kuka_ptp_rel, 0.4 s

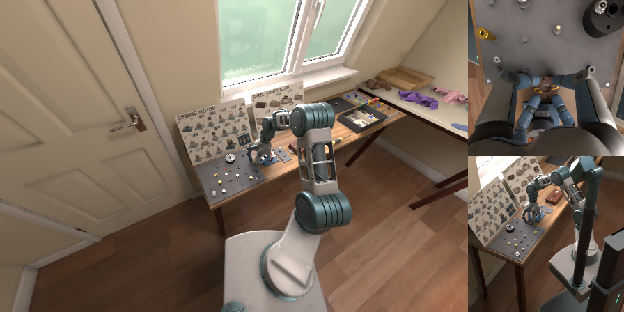R joints 37 -44 43 94 -16 45 35, 589 23 765, -9 18 -98, 95 -28 -14, 40, tips 0 -30 158, 30 0 158, 0 29 158, -29 0 157. Torso joints 528. Base. Head -1 50. Camera 17 162 1496, 64 -1 -77, -1 -100 0

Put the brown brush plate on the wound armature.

PTP_REL {A1 -0.03, A2 0.05, A3 0.07, A4 -0.09, A5 -0.01, A6 0.04, A7 0.00}
GRIP(27.7)
SET_thumb({thumb_x 0.0, thumb_y 7.1, thumb_z 0.1})
SET_index({index_x -6.1, index_y 0.0, index_z 0.0})
SET_middle({middle_x 0.0, middle_y -5.0, middle_z 0.0})
SET_ring({ring_x 5.0, ring_y 0.0, ring_z 0.1})
